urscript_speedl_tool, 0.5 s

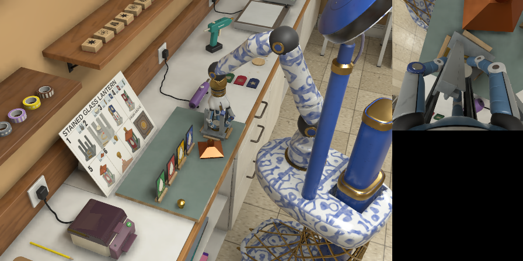R 103 1161 1398, 7 100 -3, -92 7 38, 41, tips 0 -29 146, 25 14 147, -25 14 147. Base. Camera 1230, 0 65 76, 100 0 0

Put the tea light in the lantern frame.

speedl(in_tool([0.000, -0.005, 0.018, 0.02, -0.01, 0.00]), a=5)
rq_move(208)
set_thumb([0.000, 0.000, 0.000])
set_index([0.000, 0.000, 0.000])
set_middle([0.000, 0.000, 0.000])
set_base([0.000, 0.000, 0.000])
